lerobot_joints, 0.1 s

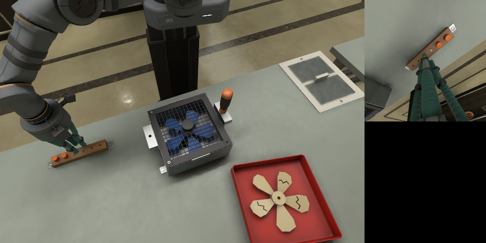R joints -7 65 69 59 -16 61 -85, 476 -393 64, 0 0 -100, 20 -98 0, 20. Torso joints 873. Base. Camera 807 -63 687, -50 4 -86, 15 99 -4
{"j1.pos": -7.0, "j2.pos": 64.8, "j3.pos": 68.5, "j4.pos": 59.0, "j5.pos": -16.5, "j6.pos": 61.1, "j7.pos": -85.4, "grip.pos": 16, "t1.pos": 873.2, "forward.pos": 0.0, "left.pos": 0.0, "turn_left.pos": 0.0}

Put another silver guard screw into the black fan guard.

{"j1.pos": -6.9, "j2.pos": 64.6, "j3.pos": 70.5, "j4.pos": 58.5, "j5.pos": -15.9, "j6.pos": 59.3, "j7.pos": -84.9, "grip.pos": 16, "t1.pos": 873.2, "forward.pos": 0.0, "left.pos": 0.0, "turn_left.pos": 0.0}
